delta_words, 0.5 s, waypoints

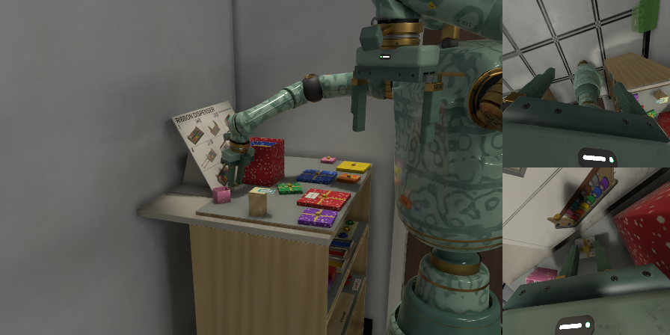R -68 462 1428, -15 98 15, 71 0 70, 28. L 207 134 655, -1 100 0, -60 0 80, 110. Base. Camera 502, -1 28 96, 100 3 0

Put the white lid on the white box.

R close 28 L right 0 tipaway 0 B500500500
